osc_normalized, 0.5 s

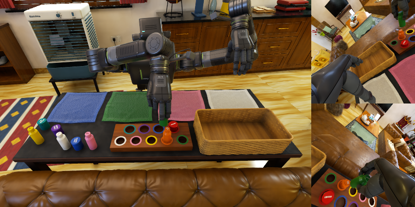R 660 50 186, -1 0 -100, 100 -1 -1, 24, tips 15 26 124, 24 64 126, 6 66 125, -10 43 56, -22 41 51. L 457 343 258, 0 0 -100, -100 1 0, 96, tips 15 12 123, 21 -106 124, 4 -106 125, -13 -107 122, -28 -104 102. Base. Camera 1077 21 572, -77 0 -64, 1 100 -2

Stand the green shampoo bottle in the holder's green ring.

[0.002, 0.424, -0.164, 0.000, 0.000, 0.000, 0.81, 0.000, 0.000, 0.000, 0.000, 0.000, 0.000, 0.000, 0.000, 0.000, 0.000, 0.000, 0.000, 0.000, 0.000, 0.000, 0.000, 0.000, 0.000, 0.000, 0.000, 0.000, -1.00, 0.000, 0.000, 0.000, 0.000, 0.000, 0.000, 0.000, 0.000, 0.000, 0.000, 0.000, 0.000, 0.000, 0.000, 0.000, 0.000, 0.000, 0.000]
